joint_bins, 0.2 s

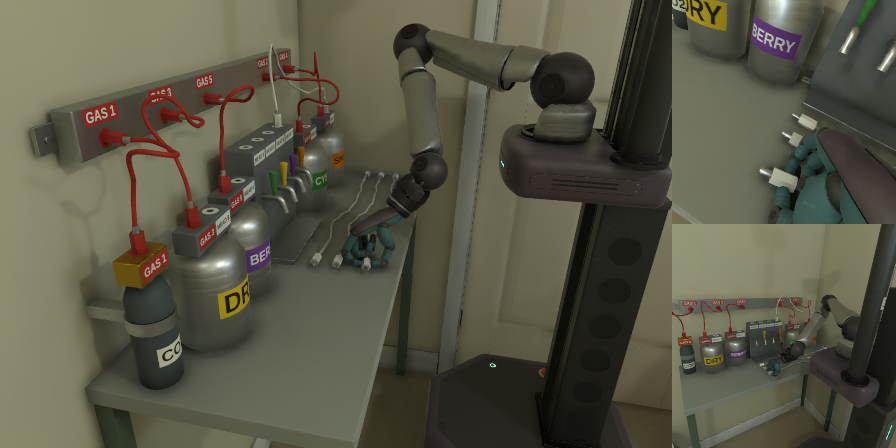R joints 28 82 47 128 16 -54 -43, 403 196 -5, -3 31 -95, 99 11 0, 4, tips 18 35 105, 18 64 106, 7 44 68, -10 41 60, -21 40 54. Torso joints 699. Base. Camera 250 1084 508, 22 -88 -41, -97 -24 0

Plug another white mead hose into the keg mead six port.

128 127 128 128 129 128 128 0 128 128 128 128 126 127 128 128 126 128 129 127 128 128 127 128 128 128 128
